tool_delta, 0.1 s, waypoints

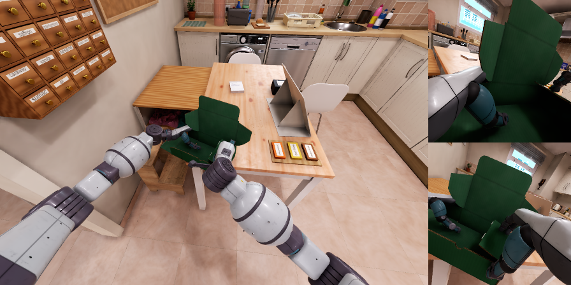R 35 596 441, -4 93 36, 42 -31 85, 101, tips 22 -3 153, 31 118 154, 5 119 154. L -71 654 599, 76 59 -25, -48 26 -84, 57, tips 21 -21 153, 29 -94 155, 5 -105 154. Base. Head 4 48. Camera 1425, 0 74 67, 100 0 0

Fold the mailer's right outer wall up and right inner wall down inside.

R504502512513496492485t501504501i501499500m500500500 L493503510501499501508t485509498i500501500m500500500 B501500500 E500500
